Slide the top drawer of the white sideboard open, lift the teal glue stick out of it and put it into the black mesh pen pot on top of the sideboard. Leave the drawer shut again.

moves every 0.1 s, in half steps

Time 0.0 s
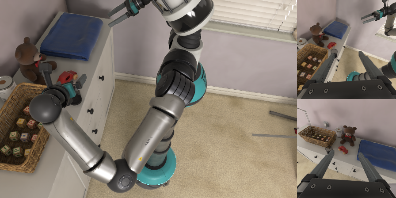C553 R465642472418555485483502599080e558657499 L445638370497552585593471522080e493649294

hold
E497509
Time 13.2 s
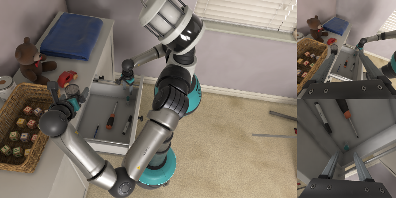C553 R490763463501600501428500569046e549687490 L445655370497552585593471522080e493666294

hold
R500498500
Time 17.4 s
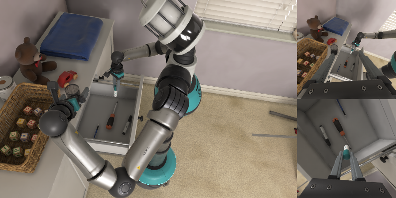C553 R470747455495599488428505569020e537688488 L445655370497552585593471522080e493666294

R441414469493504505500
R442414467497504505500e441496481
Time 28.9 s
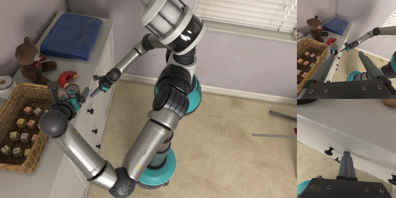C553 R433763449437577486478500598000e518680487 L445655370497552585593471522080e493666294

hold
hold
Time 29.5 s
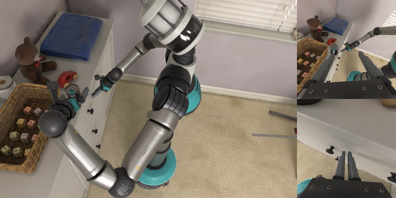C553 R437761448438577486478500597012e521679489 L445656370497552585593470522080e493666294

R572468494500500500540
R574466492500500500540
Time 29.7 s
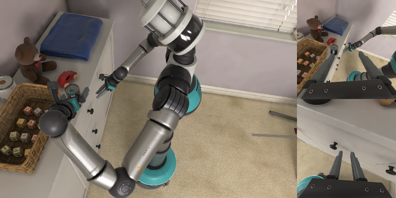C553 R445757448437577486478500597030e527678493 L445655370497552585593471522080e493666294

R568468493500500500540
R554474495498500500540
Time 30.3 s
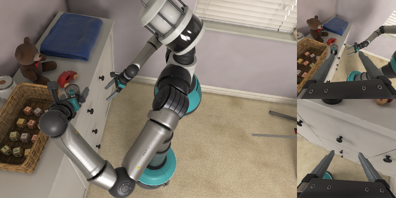C553 R458751446437577486478500597080e536675498 L445655370497552585593471522080e493666294

hold
hold
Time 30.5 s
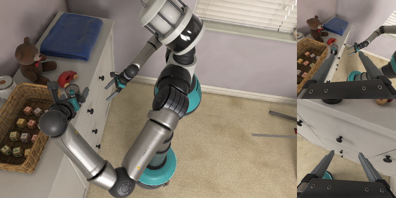C553 R458752446437577486478500597080e536675498 L445655370497552585593471522080e493666294

hold
hold
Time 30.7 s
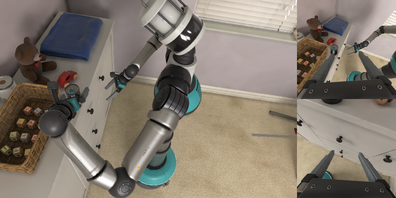C553 R458752446437577486478500597080e536675498 L445655370497552585593471522080e493666294

hold
hold
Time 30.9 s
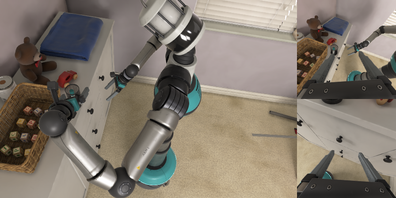C553 R458752446437577486478500597080e536675498 L445655370497552585593471522080e493666294

hold
hold
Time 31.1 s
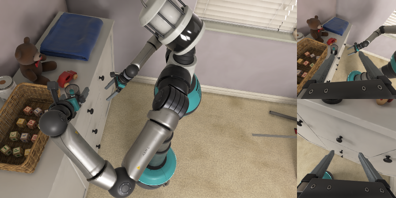C553 R458752446437577486478500597080e536675498 L445655370497552585593471522080e493666294

done
